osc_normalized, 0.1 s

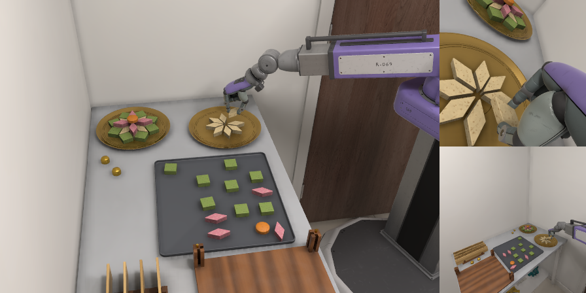R 495 -476 873, 0 0 -100, 72 -69 0, 4, tips 15 29 121, 16 64 122, 7 32 71, -8 28 65, -17 31 57. Camera 1209 662 1753, -40 -68 -61, -87 49 2

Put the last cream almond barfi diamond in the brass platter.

[-0.004, -0.006, 0.000, 0.000, 0.000, 0.000, 1.00, 0.000, 0.000, 0.000, 0.000, 0.000, 0.000, 0.000, 0.000, 0.000, 0.000, 0.000, 0.000, 0.000, 0.000, 0.000]
